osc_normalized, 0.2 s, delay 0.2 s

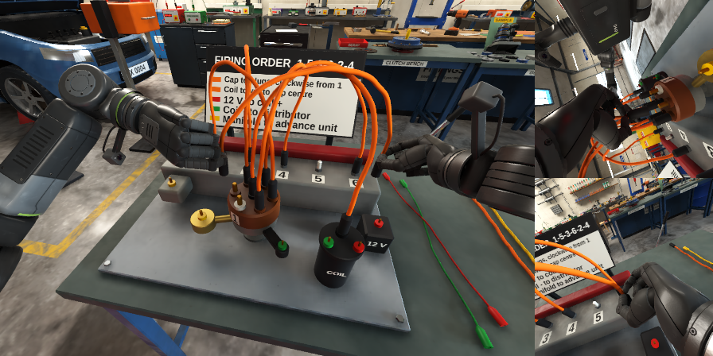R 540 -225 192, 55 62 -57, 75 -67 -1, 0, tips 18 37 106, 19 54 108, 7 45 62, -10 44 56, -22 42 50. L 498 69 232, 35 -86 -38, 93 38 0, 0, tips 18 -37 107, 19 -53 109, 6 -46 62, -10 -43 56, -22 -42 51. Base. Head 0 30. Camera 171 -2 448, 77 0 -64, 0 -100 0

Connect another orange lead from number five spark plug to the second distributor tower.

[0.096, 0.108, -0.024, 0.000, 0.000, 0.000, 1.00, 0.000, 0.000, 0.000, 0.000, 0.000, 0.000, 0.000, 0.000, 0.000, 0.000, 0.000, 0.000, 0.000, 0.000, 0.000, 0.000, 0.000, 0.000, 0.000, 0.000, 0.000, 1.00, 0.000, 0.000, 0.000, 0.000, 0.000, 0.000, 0.000, 0.000, 0.000, 0.000, 0.000, 0.000, 0.000, 0.000, 0.000, 0.000, 0.000, 0.000, 0.000, 0.000]
